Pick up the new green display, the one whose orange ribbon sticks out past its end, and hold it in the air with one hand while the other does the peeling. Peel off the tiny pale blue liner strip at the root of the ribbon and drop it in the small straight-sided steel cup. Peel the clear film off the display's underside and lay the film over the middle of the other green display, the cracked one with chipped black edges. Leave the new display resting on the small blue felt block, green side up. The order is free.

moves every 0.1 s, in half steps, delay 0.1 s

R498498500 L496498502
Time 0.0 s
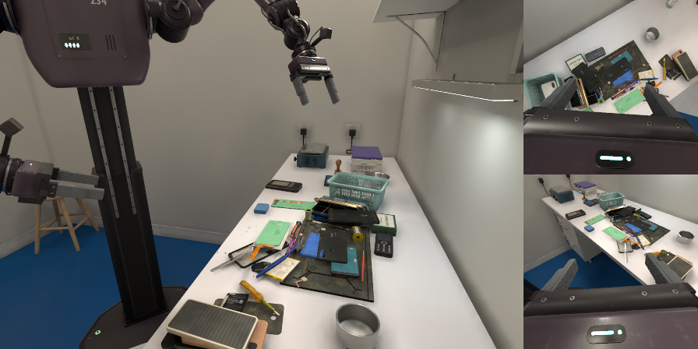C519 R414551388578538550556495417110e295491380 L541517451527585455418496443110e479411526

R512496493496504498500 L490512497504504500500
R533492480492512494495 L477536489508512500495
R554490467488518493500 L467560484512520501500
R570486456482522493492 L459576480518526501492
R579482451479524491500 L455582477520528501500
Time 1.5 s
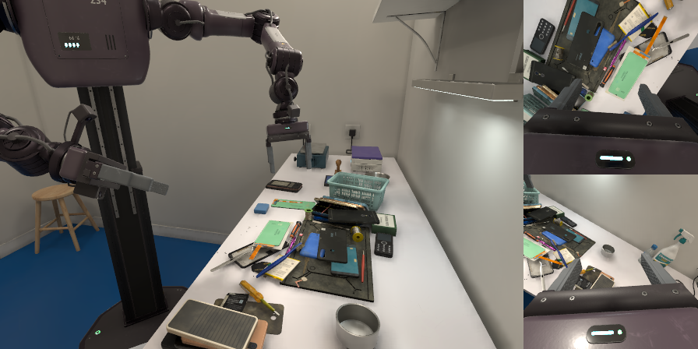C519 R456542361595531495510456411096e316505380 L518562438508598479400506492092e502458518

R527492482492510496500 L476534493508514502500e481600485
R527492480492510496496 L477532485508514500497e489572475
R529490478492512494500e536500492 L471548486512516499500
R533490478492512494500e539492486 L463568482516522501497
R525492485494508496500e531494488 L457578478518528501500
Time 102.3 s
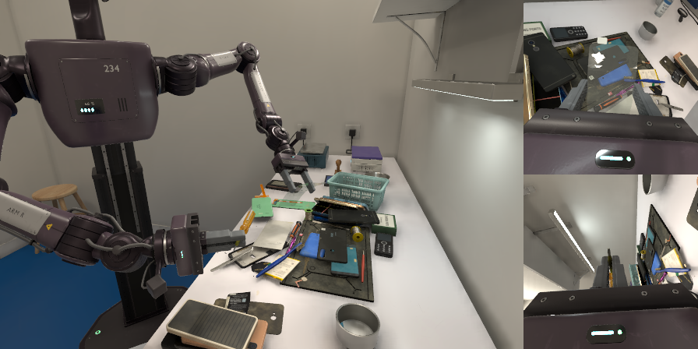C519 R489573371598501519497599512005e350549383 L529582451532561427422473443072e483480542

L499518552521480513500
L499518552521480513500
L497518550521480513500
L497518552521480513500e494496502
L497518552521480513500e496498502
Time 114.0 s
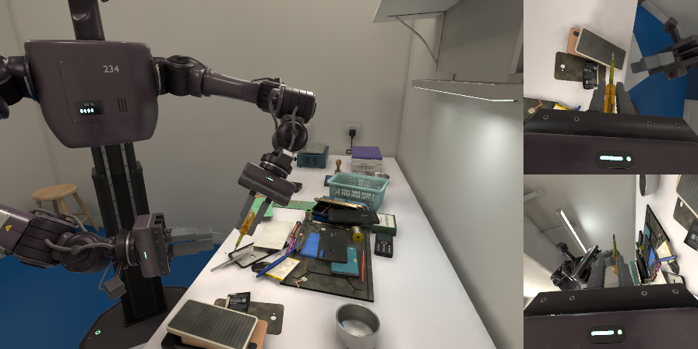C519 R472571368598501518497599512017e335549381 L488573376455578456411456514016e507513480

R439484489 L512538495499472484500
R462488494 L512540495499470482500
R482494497 L512540495499468480500
R496498500 L512540495499468480500
L512538495499470482500
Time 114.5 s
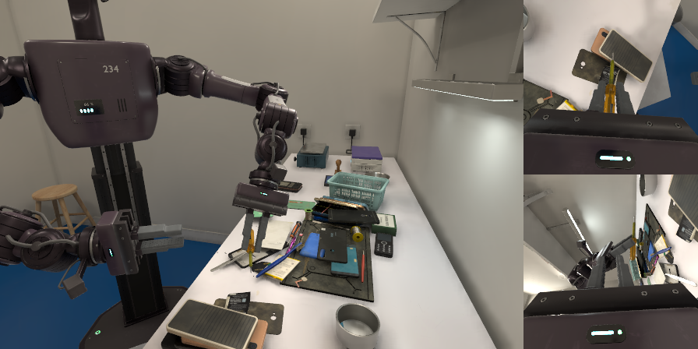C519 R461568366598501519497599512017e322547380 L491584374481582446405471489016e506516485

L512538497499470482500
L512540497499468482500
L512538497497468480500
L512538497499470480500
L512538499499470482500
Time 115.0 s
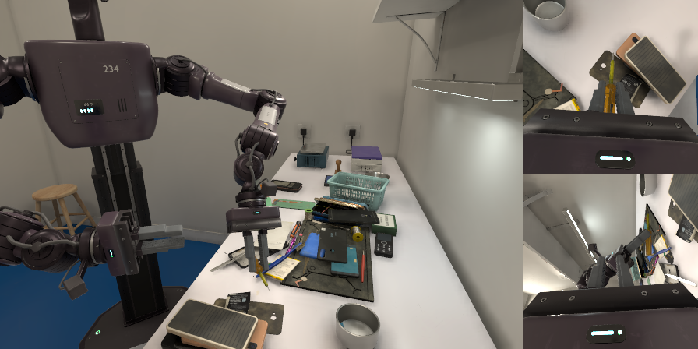C519 R461568366598501519497599512017e322547380 L496596373512582444409487461016e505521485

L512536499499470482500
L510532501499472482500
L508524502499478486500
L504516502500486492500
L502506502500494496500
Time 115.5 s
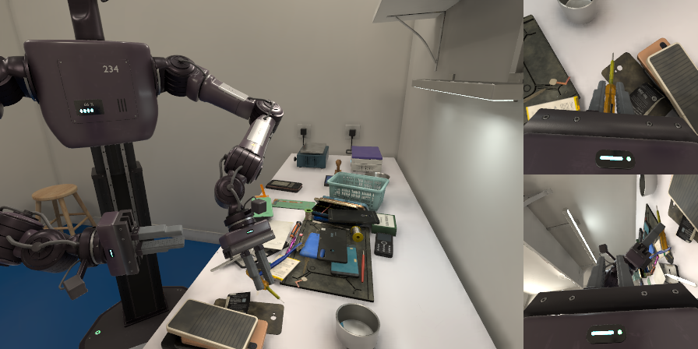C519 R461568365598501519497599512017e322547380 L499605373537578450420499440016e501528480

hold
hold
hold
L498504500
L498512500
L498516500
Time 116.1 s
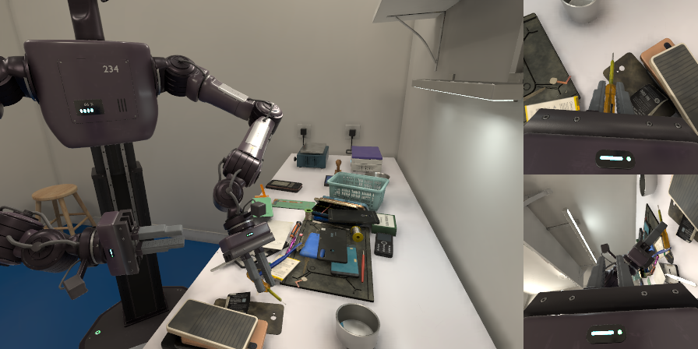C519 R461568366598501519497599512017e322547380 L499606373538578451421500439016e501529479

L498516498498500500500
L498514500
L498512500
L498508500
hold
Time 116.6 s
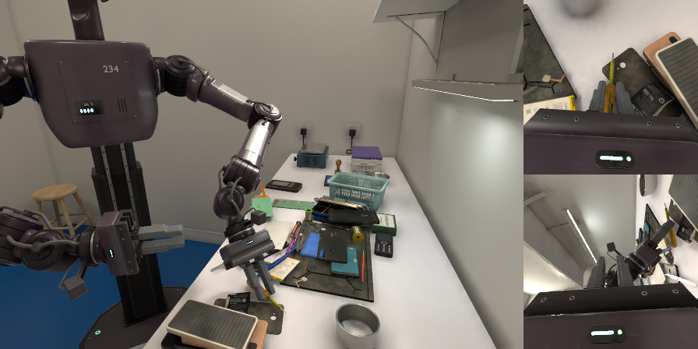C519 R461568366598501519497599512017e322547380 L499611372538578450421500439016e500531478

hold
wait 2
L498500500500500500510
L498500500500500500507
hold
hold
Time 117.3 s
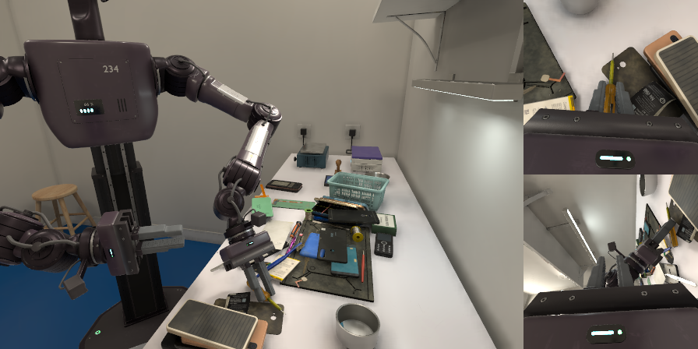C519 R461568366598501519497599512017e322547380 L499611372538578450421500439017e500531478

hold
hold
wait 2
L498496502
L498484502
L498470502
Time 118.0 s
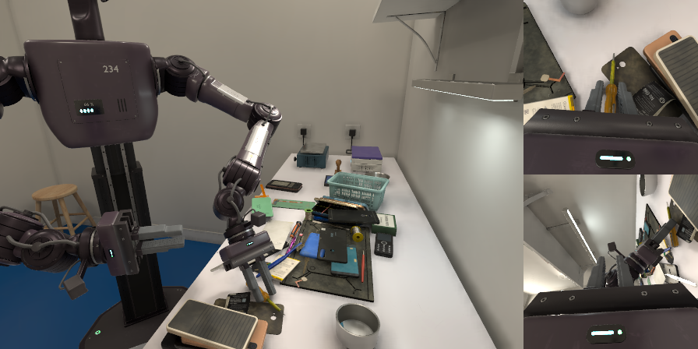C519 R461568366598501519497599512017e322547380 L499611372538578450421500439023e500531478

L494458506
L489452513
L489452515
L489460515
L492476508
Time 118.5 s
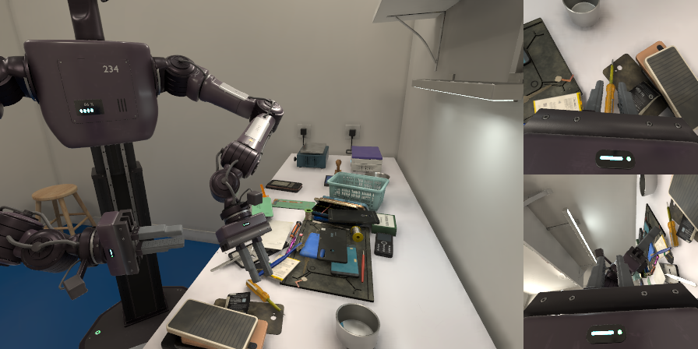C519 R461568366598501519497599512017e322547380 L497599375538578450421499439023e502528481

L496492504
hold
hold
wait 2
R480498499500500500518 L502476504500500500510
R464498494500500500537 L506454508500500500525
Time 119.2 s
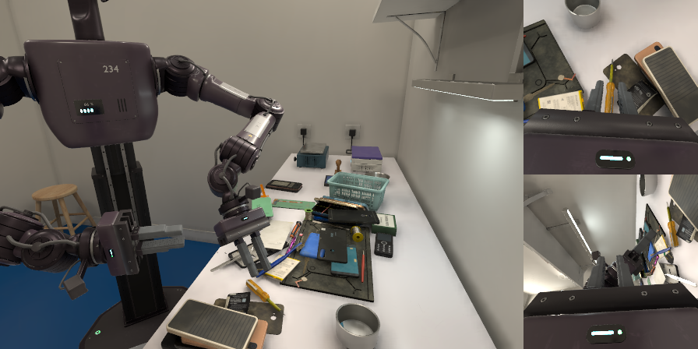C519 R461568366598501519497599512017e322547380 L496598376538578450421500439023e502527482

R457498492 L509436512
R460498494500500498540 L511428511500500500534
R462500494500500498540 L515424511
R466498496500500500540 L513428511500500500513
R480498497500500500530 L509442510
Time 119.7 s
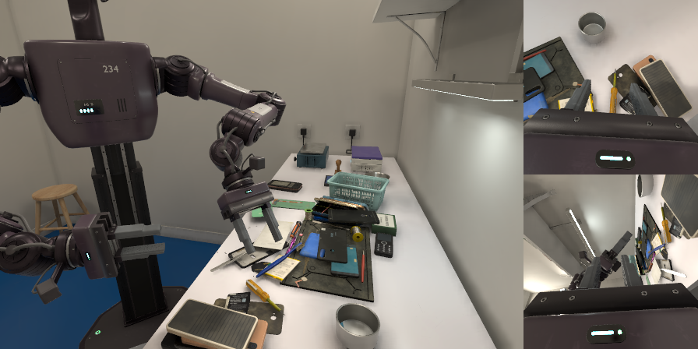C519 R451568364598500519498599512039e313545381 L500581378538578450421499439062e504522484

L506456508
L504476504
L500492502
L498498502
hold
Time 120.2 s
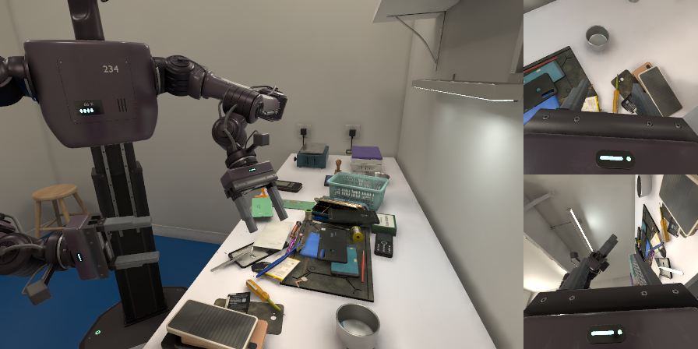C519 R448568363598500519498599512069e311545381 L501571380538578450421499439070e505519484

hold
hold
L517498485
L536498466
L549498451
L559498445e498496460
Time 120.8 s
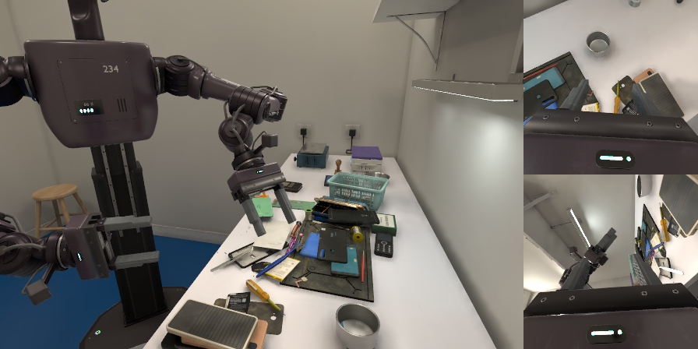C519 R448568363598500519498599512069e311545381 L507571375538578450421499439070e505520482

Re502494494 L563498444
L565496444
L563498444
L563496442
L563496442
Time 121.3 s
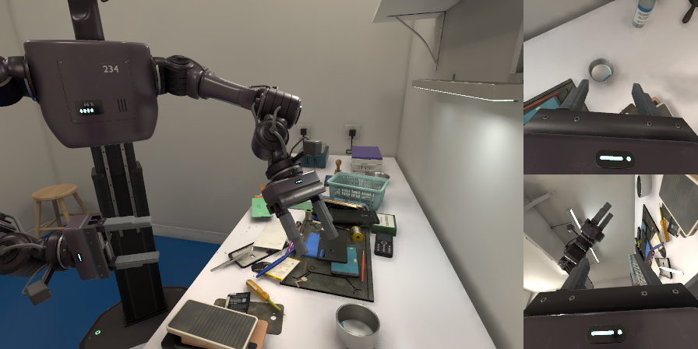C519 R448568363598500519497599512069e311544381 L525572358538578450421499439070e504519471

L559496447
L548496457
L534496468
L517496485
hold
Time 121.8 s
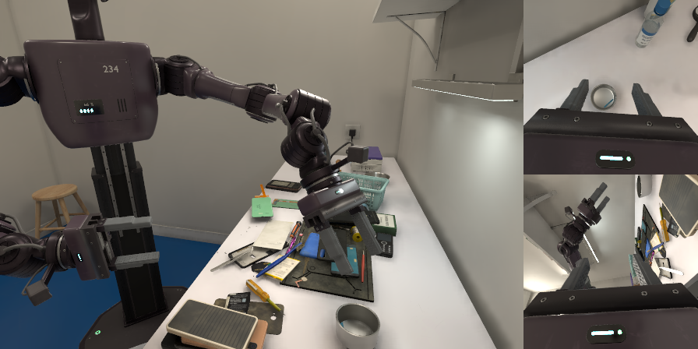C519 R448568363598500519497599512069e311544381 L538571346538578450421499439070e500516457

L498496502
hold
hold
hold
hold
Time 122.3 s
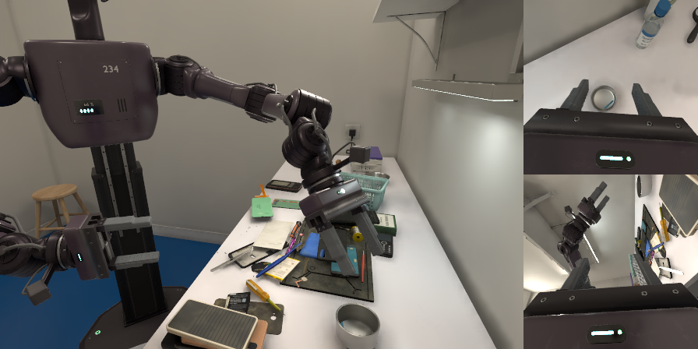C519 R448568363598500519497599512069e311544381 L539571346538578450421499439070e500516457

hold
hold
L498498502
hold
hold
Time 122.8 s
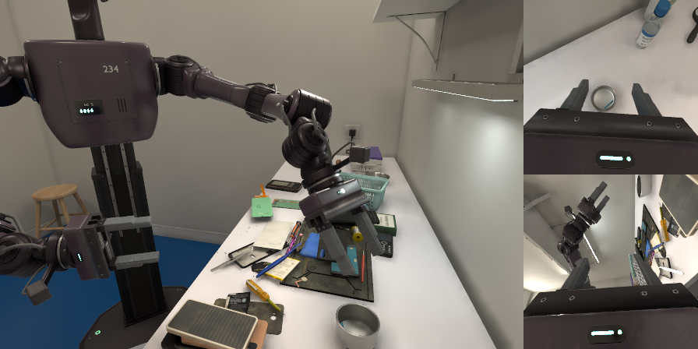C519 R448568363598500519498599512069e311544381 L539571346538578450421499439070e500516457

done
